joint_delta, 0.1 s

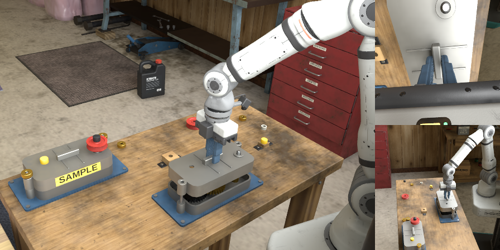R joints -37 10 123 0 47 113, 379 244 117, 0 0 -100, -97 -25 0, 14. Torso joints 491. Base. Camera -397 703 746, 77 -37 -51, -40 -91 6

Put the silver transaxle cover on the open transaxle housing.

R500503502500495501486 B500500500
